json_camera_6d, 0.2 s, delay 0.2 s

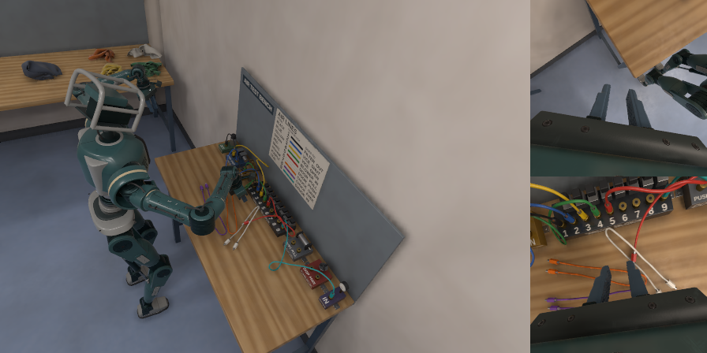R -105 98 1536, 23 54 81, 48 66 -58, 27. L -612 -375 1771, 15 76 64, -28 65 -71, 27. Base. Camera 1344, 13 -70 -70
{"right": {"position": [-0.105, 0.098, 1.536], "rotation": [0.848, -0.519, 0.109, 0.479, 0.662, -0.577], "gripper": 0.027}, "left": {"position": [-0.612, -0.375, 1.771], "rotation": [0.949, 0.070, -0.309, -0.278, 0.649, -0.708], "gripper": 0.027}, "base": [0.000, 0.000, 0.000]}

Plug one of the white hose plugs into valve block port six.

{"right": {"position": [-0.100, 0.125, 1.526], "rotation": [0.782, -0.474, 0.404, 0.622, 0.561, -0.547], "gripper": 0.027}, "left": {"position": [-0.612, -0.375, 1.771], "rotation": [0.949, 0.068, -0.308, -0.277, 0.649, -0.709], "gripper": 0.027}, "base": [0.000, 0.000, 0.000]}
